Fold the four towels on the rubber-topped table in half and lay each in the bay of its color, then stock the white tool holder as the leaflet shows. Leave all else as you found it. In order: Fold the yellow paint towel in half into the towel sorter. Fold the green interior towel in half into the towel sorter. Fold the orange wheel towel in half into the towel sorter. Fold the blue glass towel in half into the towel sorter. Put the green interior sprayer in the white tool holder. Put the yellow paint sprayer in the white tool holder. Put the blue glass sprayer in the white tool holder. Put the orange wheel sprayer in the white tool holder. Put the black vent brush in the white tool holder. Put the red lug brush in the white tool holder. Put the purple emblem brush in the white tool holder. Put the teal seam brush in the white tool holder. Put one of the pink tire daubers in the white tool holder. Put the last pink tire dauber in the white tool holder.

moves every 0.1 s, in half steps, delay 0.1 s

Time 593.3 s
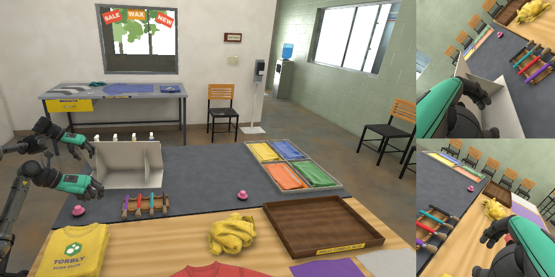C524 R397643433516596524596479518038t515521624i524574625m506573625r490540566l479539560e356652347 L357642507517597518404520482038t515480625i523426625m507427625r490460566l478461560e274646545

R537518540503500499500
R543522547504500500500
R546524550
R547526553505498498500
R551526554i500501500
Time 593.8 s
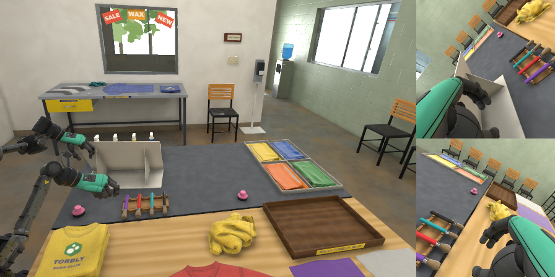C524 R408649444516595527596479518037t515521624i524573625m506573625r490540566l479539560e359655357 L357642507517597518404520482038t515480625i523426625m507427625r490460566l478461560e274646545

R552528557505500498500t500504500i500499500m500498500r500500499l500500499
R554528558505500498500t500501500i500500501m500500501r499500500l500501500
R552530557505500498500r499500500
R551530554505500498500r500500501
R548528551505500498500r501500500
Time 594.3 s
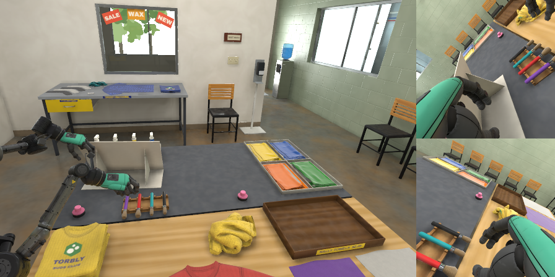C524 R422656459517594530596477518036t515522624i524573626m506573626r490540566l479540560e362658370 L357642507517597518404520482038t515480625i523426625m507427625r490460566l478461560e274646545

R542528548505500498500l500499500e503496538
R538526542
R535524536503500499500m500499499
R529524534503498499500
R528524531503500497500
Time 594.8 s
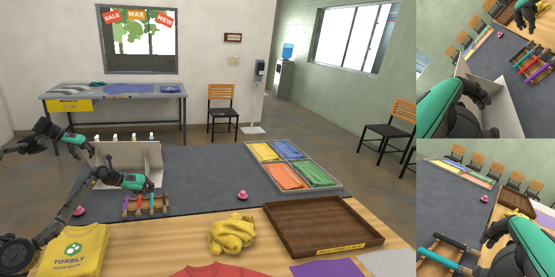C524 R434664471517593533595476518036t515522624i524573626m506573626r491540566l478539560e363657381 L357642507517597518404520482038t515480625i523426625m507427625r490460566l478461560e274646545

R527526529505500498500
R527526529
R526528531
R526528531503500499500
R524528530
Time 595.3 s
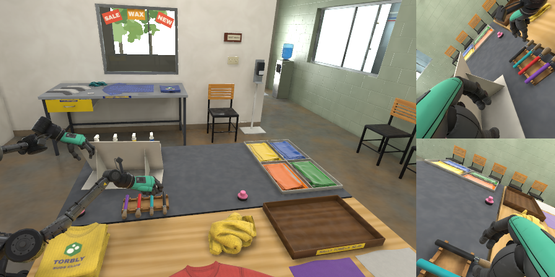C524 R442671479517592535595475518036t515522624i524573626m506572625r491540566l478539560e362657391 L357642507517597518404520482038t515480625i523426625m507427625r490460566l478461560e274646545

R523528527503500499500
R524526525
R522526525503500499500
R518522523
R516520520
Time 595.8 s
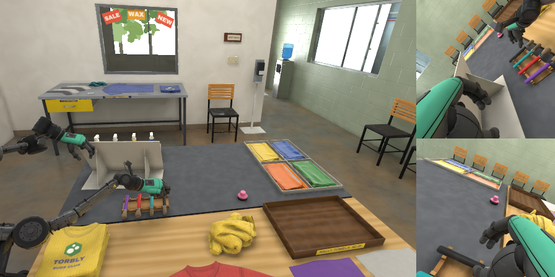C524 R449679486517591537595475518036t515522624i524573626m506572625r491540566l478539560e361654401 L357642507517597518404520482038t515480625i523426625m507427625r490460566l478461560e274646545

R513518514503500499500
R512514514
R508510508
R504506506
hold
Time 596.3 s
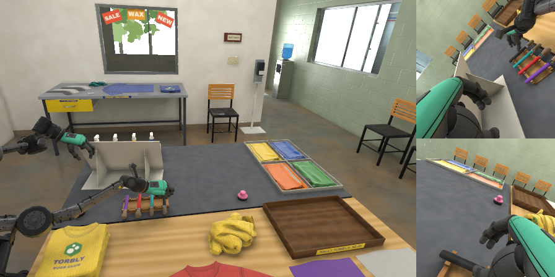C524 R452683490518591538595474518036t515522624i524573626m506572625r491540566l478539560e359651408 L357642507517597518404520482038t515480625i523426625m507427625r490460566l478461560e274646545

hold
hold
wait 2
R501502498
R499506497
R498508499
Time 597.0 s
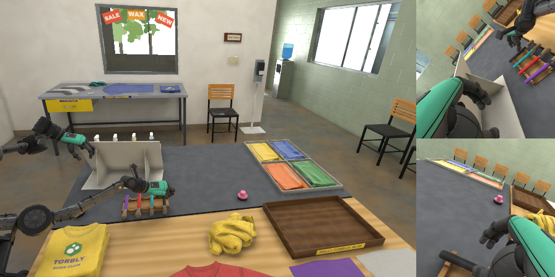C524 R453684490518591538595474518036t515522624i524573626m506572625r491540566l478539560e359650409 L357642507517597518404520482038t515480625i523426625m507427625r490460566l478461560e274646545

R498510499
R496512498
R496514498
R498514499
R497514501
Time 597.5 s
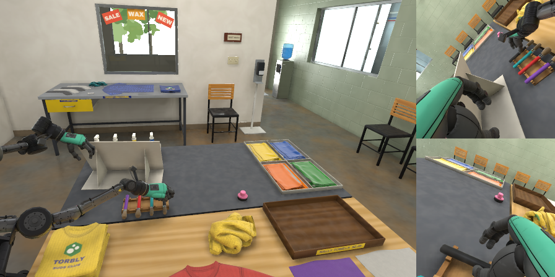C524 R452688490518591538595474518036t515522624i524573626m506572625r491540566l478539560e358652409 L357642507517597518404520482038t515480625i523426625m507427625r490460566l478461560e274646545

R496514498
R496512498
R499512497
R498510499
R498510499
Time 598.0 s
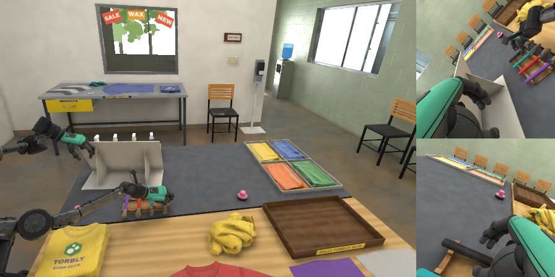C524 R452691490518591538595474518036t515522624i524573626m506572625r491540566l478539560e358654408 L357642507517597518404520482038t515480625i523426625m507427625r490460566l478461560e274646545

R498506499
R498504499
hold
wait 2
Rt500501500i500497499
Rt500506499i500495499m500498500r500500499l500500499
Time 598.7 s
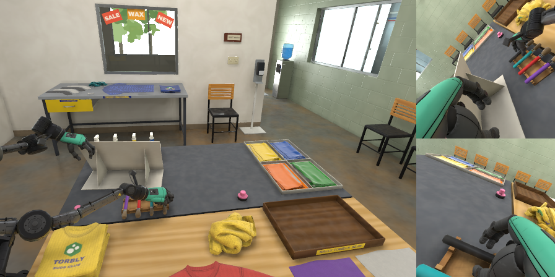C524 R451693490518591538595474518036t515522624i524573626m506572625r491540566l478539560e358655408 L357642507517597518404520482038t515480625i523426625m507427625r490460566l478461560e274646545

Rt500501500i500497499r499500500l501500500
Rt500504500i500498500
Rt501510498i499495499m500495499r500500498l500501498
Rt500501500i500500501m500499500r501500500l500501500
Rt500505499i500498500m500497499r500500499l500500499
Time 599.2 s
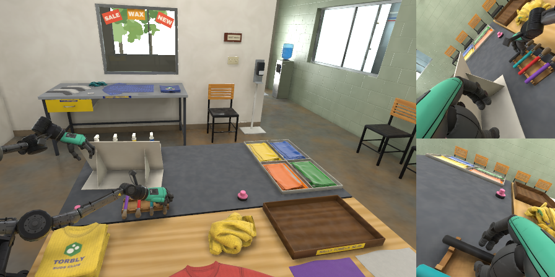C524 R451693490518591538595474518022t516530623i523566625m506568624r490540565l479539558e358655408 L357642507517597518404520482038t515480625i523426625m507427625r490460566l478461560e274646545

Rt499496501i500502500m500501500r500500501l500500501
Rt500505499i500497499m500497499r499500500l501500500
Rt500497501i500500501m500500501r500500501l500500501
Rt500502500i500499500
Rt501509498i499496499m500496499r500501498l500500498
Rt500501501i500497500m500496501r500500501l501500500
Rt500501500i500499500m500499500r500500501
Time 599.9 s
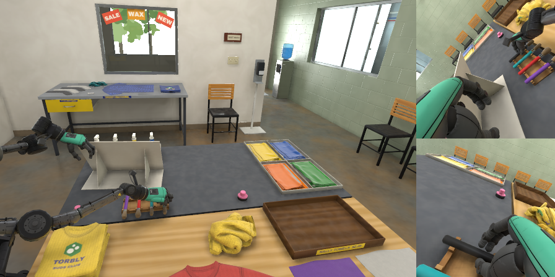C524 R451693490518591538595474518014t516535623i523564624m506565624r490540565l479539558e358655408 L357642507517597518404520482038t515480625i523426625m507427625r490460566l478461560e274646545

Rt500506498i500496499m500497499r500500498l500500499
Rt500497500i501500500m500499500r499500500l500500501
Ri501500501r500500501
Rt500503500i500499500m500498500r500500501l500500501
Rt501513497i499495499m500495498r500500497l500500497
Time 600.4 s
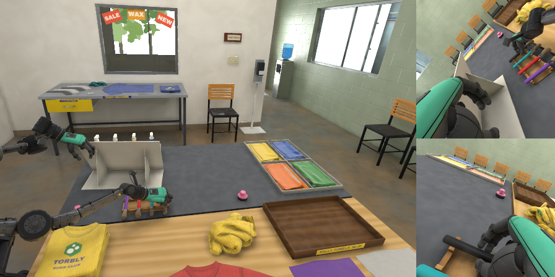C524 R451693490518591538595474518016t515531623i524563625m506563625r490540566l479539560e358655408 L357642507517597518404520482038t515480625i523426625m507427625r490460566l478461560e274646545

Rt502519494i498492497m500492496r500500497l501500497
Rt501515494r500500497
Rt501515495i499491497m499491497r500500497l501501498
Rl501500498
Rr500500497l500500498
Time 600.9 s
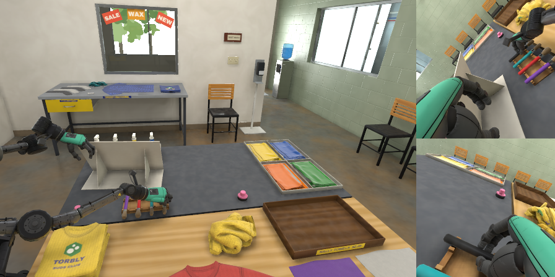C524 R451693490518591538595474518010t516536623i523561625m506561625r490540562l479540556e358655408 L357642507517597518404520482038t515480625i523426625m507427625r490460566l478461560e274646545

Rr500500497l500500498
hold
Rr500501498l500501498
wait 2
Ri499493498r500501499l500501499
hold
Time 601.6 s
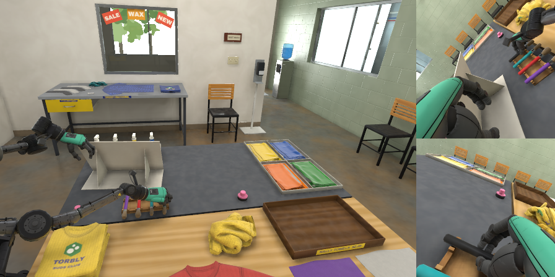C524 R451693490518591538595474518010t516536623i524561625m506561625r490541558l478541552e358655408 L357642507517597518404520482038t515480625i523426625m507427625r490460566l478461560e274646545

hold
R500496500m500492496r499501499
R500494500
R500490500
R498486499
R498484499
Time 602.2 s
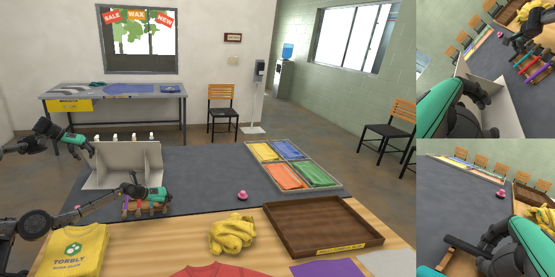C524 R452692490518591538595474518010t516536623i524561625m506561625r490542556l478542551e358654408 L357642507517597518404520482038t515480625i523426625m507427625r490460566l478461560e274646545

R501482498
R500480500
R498480499
R498480499
R501480498
